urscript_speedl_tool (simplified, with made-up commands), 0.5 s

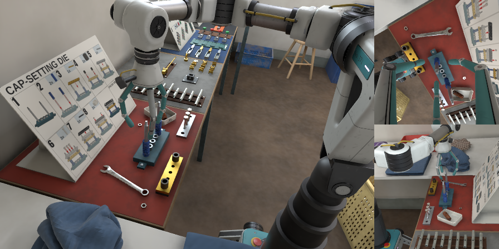R -74 466 596, 0 100 -1, -35 0 94, 74, tips 0 -43 199, 37 22 199, -38 22 199. Base. Camera 597, 6 60 80, 100 -9 0

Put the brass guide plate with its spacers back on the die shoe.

speedl(in_tool([-0.071, -0.143, 0.110, 0.01, -0.01, -1.53]), a=5)
rq_move(147)
set_thumb([0.000, 0.000, 0.000])
set_index([0.000, 0.000, 0.000])
set_middle([0.000, 0.000, 0.000])
set_base([0.000, 0.000, 0.000])
